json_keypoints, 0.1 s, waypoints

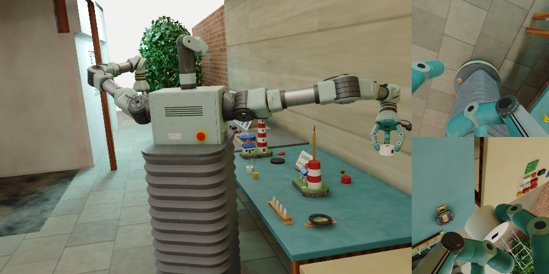R 47 -736 266, -65 15 -75, -73 17 66, 44, tips 0 27 108, 29 12 150, -29 12 150. L 474 399 387, -1 0 -100, 96 -28 -1, 76, tips 0 -26 106, 49 -28 147, -49 -28 146. Base. Camera -1271 -379 643, 94 23 -23, 22 -97 -7
{"right": {"points": [124.2, -754.0, 355.9, 69.9, -741.2, 245.0, 23.5, -730.2, 287.3], "thumb": [0.0, 26.8, 107.6], "index": [29.0, 12.0, 150.1], "middle": [-29.1, 12.1, 150.0]}, "left": {"points": [474.4, 399.2, 506.9, 519.9, 385.7, 386.6, 427.5, 413.0, 387.2], "thumb": [0.0, -26.2, 105.6], "index": [48.7, -27.5, 146.7], "middle": [-49.0, -28.2, 146.4]}, "base": [0.0, 0.0, 0.000]}

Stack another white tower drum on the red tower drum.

{"right": {"points": [96.1, -716.6, 411.6, 48.4, -677.0, 306.0, 20.3, -653.7, 338.8], "thumb": [0.0, 27.2, 106.9], "index": [15.1, 9.5, 146.3], "middle": [-14.9, 9.5, 146.0]}, "left": {"points": [475.0, 399.6, 506.6, 520.7, 385.9, 386.3, 427.9, 413.2, 386.9], "thumb": [0.0, -26.1, 103.5], "index": [48.6, -27.5, 146.6], "middle": [-48.8, -28.2, 146.3]}, "base": [-0.1, 0.0, 0.000]}
